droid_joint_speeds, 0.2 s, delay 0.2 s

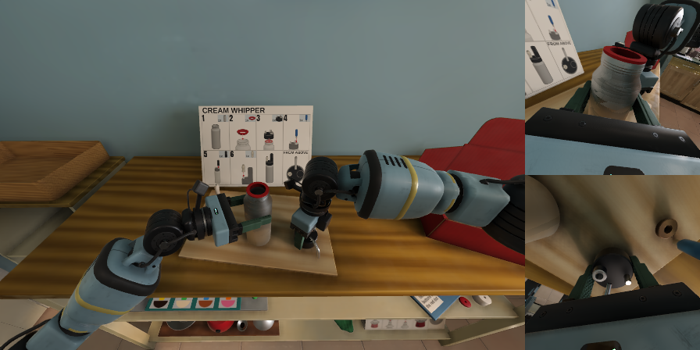R joints 114 32 -94 104 -93 85 24, 485 -122 24, 0 0 -100, 74 -67 0, 62. L joints 54 29 -35 121 -114 40 -18, 495 8 128, 41 -90 -14, -91 -42 0, 68. Torso joints 404. Base. Head 0 38. Camera 201 0 462, 79 0 -62, 0 -100 0

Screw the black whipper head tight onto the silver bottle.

[0.32, -0.05, 0.04, -0.10, 0.29, 0.13, -1.14, 0.49, 0.03, 0.00, 0.01, 0.02, -0.02, 0.03, 0.04, 0.44, -0.012, 0.000, 0.000, 0.00, 0.00, 0.00]
